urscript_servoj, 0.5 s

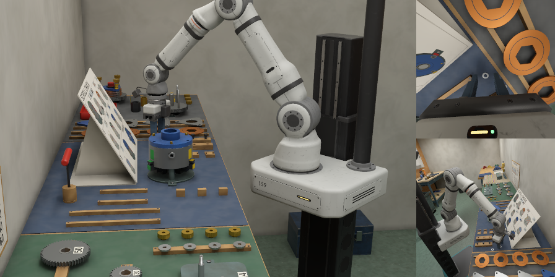R joints 71 29 108 0 44 0, 226 -476 24, 0 1 -100, -95 -32 0, 36. Torso joints 439. Base. Camera 1477 1013 611, -68 -67 -29, -71 71 1
servoj([1.2373, 0.4998, 1.8838, 0.0036, 0.7690, 0.0008])
rq_move(172)
set_torso([0.439])
set_base([0.000, 0.000, 0.0000])

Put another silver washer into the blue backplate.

servoj([1.2360, 0.5071, 1.8860, 0.0029, 0.7584, 0.0026])
rq_move(194)
set_base([0.000, 0.000, 0.0001])
